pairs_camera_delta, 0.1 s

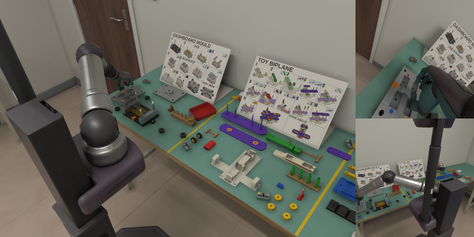R -293 -172 1656, 12 75 65, 69 -53 49, 12, tips 17 28 106, 17 67 107, 6 43 75, -10 40 66, -22 39 60. Base. Camera 941, -8 -77 -63

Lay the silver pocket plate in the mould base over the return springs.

position x=+1 y=+4 z=+3 thumb thumb_x=+0 thumb_y=+0 thumb_z=+0 index index_x=+0 index_y=+0 index_z=+0 middle middle_x=+0 middle_y=+0 middle_z=+0 ring ring_x=+0 ring_y=+1 ring_z=+0 little little_x=+0 little_y=+0 little_z=+0 | base forward=+0 left=+0 turn_left=+0.0
